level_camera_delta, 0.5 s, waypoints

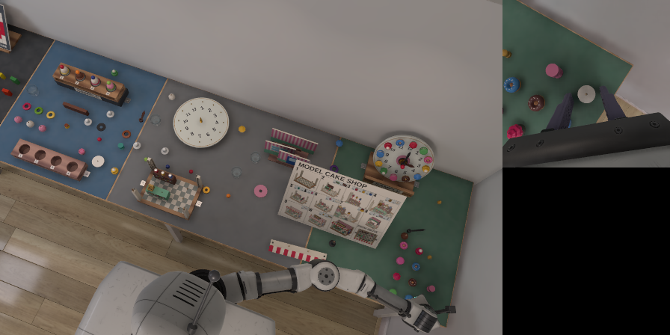R 688 1621 77, 43 88 20, 42 0 -91, 47. Base. Camera 1643, 3 94 35, 100 -3 0

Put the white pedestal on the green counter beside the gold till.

R500500499500500500475
